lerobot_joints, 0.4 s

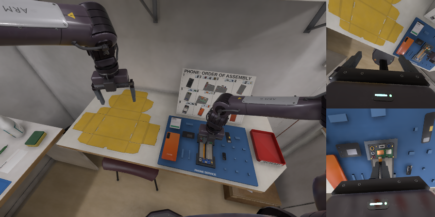R joints 90 52 -122 96 -58 -3 -27, 455 -290 50, 0 1 -100, -34 -94 -1, 7. L joints 133 15 -131 88 -64 42 157, 536 111 339, 0 0 -100, 0 -100 0, 110. Torso joints 853. Base. Camera 135 -13 703, 67 -9 -74, -13 -99 0
{"right_j1.pos": 90.4, "right_j2.pos": 52.3, "right_j3.pos": -121.6, "right_j4.pos": 96.4, "right_j5.pos": -58.4, "right_j6.pos": -2.9, "right_j7.pos": -26.7, "right_grip.pos": 6, "left_j1.pos": 133.0, "left_j2.pos": 15.4, "left_j3.pos": -131.2, "left_j4.pos": 87.9, "left_j5.pos": -64.3, "left_j6.pos": 41.9, "left_j7.pos": 156.9, "left_grip.pos": 100, "t1.pos": 852.7, "forward.pos": 0.0, "left.pos": 0.0, "turn_left.pos": 0.0}

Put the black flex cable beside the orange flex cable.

{"right_j1.pos": 90.2, "right_j2.pos": 53.2, "right_j3.pos": -124.2, "right_j4.pos": 93.9, "right_j5.pos": -55.8, "right_j6.pos": -2.0, "right_j7.pos": -29.9, "right_grip.pos": 6, "left_j1.pos": 132.9, "left_j2.pos": 15.5, "left_j3.pos": -131.2, "left_j4.pos": 88.0, "left_j5.pos": -64.3, "left_j6.pos": 41.8, "left_j7.pos": 156.9, "left_grip.pos": 100, "t1.pos": 853.5, "forward.pos": -0.1, "left.pos": 0.1, "turn_left.pos": 0.0}
